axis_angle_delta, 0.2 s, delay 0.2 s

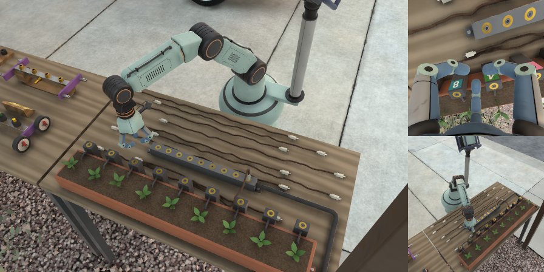R 522 -225 972, -2 4 -100, 71 71 2, 26, tips 0 -21 133, 18 11 133, -18 11 133. Base. Camera 1095 350 1908, -57 -30 -77, -43 90 -3

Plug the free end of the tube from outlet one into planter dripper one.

position: 0.4 -1.7 -5.5; rotation: -0.12 0.06 0.99 12.3; gripper: 2.5; thumb: 0.0 0.0 0.0; index: 0.0 0.0 0.0; middle: 0.1 -0.1 0.0
